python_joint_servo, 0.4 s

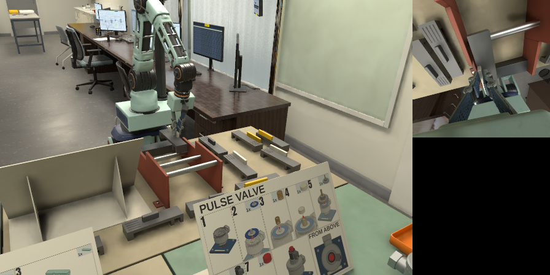R joints -2 11 6 126 -1 58 8, 318 40 980, -27 -3 -96, 1 -100 3, 10. Torso joints 365. Base. Camera 1519 -496 1557, -79 45 -42, 49 87 2
arm.servo_j([-0.034, 0.197, 0.107, 2.206, -0.012, 1.010, 0.146])
arm.gripper.move(0.010)
torso.move(0.365)
base.move(0.000, 0.000, 0.000)

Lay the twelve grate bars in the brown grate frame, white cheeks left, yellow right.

arm.servo_j([-0.056, 0.260, 0.117, 2.208, -0.016, 0.964, 0.181])
arm.gripper.move(0.000)
base.move(0.000, 0.000, -0.001)
